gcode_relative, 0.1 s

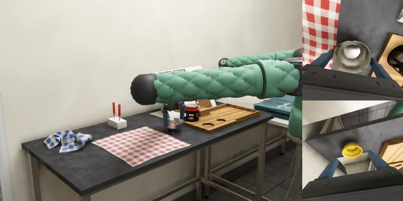R 932 -381 78, 1 48 -88, -100 0 -1, 92. L 713 234 51, 0 0 -100, 0 -100 0, 110. Base. Camera -408 1362 583, 73 -63 -25, -66 -75 -1

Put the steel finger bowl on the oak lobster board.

T1 G91 G1 X0.6 Y0.1 Z-0.6
T2 G91 G1 X0.3 Y0.3 Z-0.3 A0.0 B0.0 C0.0 S86.0
